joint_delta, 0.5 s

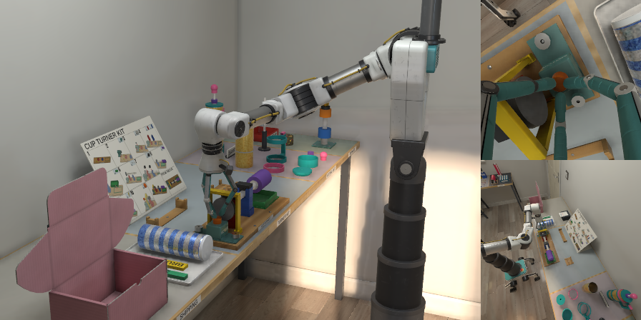R joints 62 -4 -83 74 59 -97 50, 544 141 94, 0 -12 -99, 90 43 -5, 13, tips 0 -14 198, 10 5 198, -11 6 199. Torso joints 480. Base. Camera -157 1979 869, 31 -90 -30, -95 -32 0

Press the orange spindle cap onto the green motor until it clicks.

R546550511677502437601513t500495502i506505501m495503500 B500500500
